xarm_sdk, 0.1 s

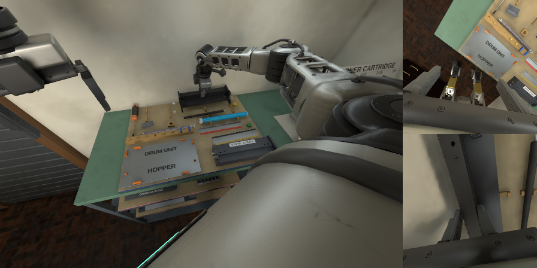R 588 -425 85, 27 -12 -96, -88 38 -29, 29. L 402 38 317, 0 0 -100, 0 -100 0, 110. Base. Head -38 51. Camera 100 -46 498, 50 -38 -78, -61 -79 0
right.set_servo_cartesian([587.7, -424.7, 84.6, -163.0, -0.2, -113.5])
right.set_gripper_position(228)
left.set_servo_cartesian([401.8, 37.7, 317.2, 180.0, 0.0, 0.0])
left.set_gripper_position(850)
base.move(0.0, 0.0, 0.0)
head.move(-37.6, 51.2)

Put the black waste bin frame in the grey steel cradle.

right.set_servo_cartesian([586.9, -424.1, 94.6, -163.0, -0.2, -113.5])
right.set_gripper_position(0)
left.set_servo_cartesian([401.7, 37.8, 317.2, 180.0, 0.0, 0.0])
base.move(0.0, -0.1, 0.0)
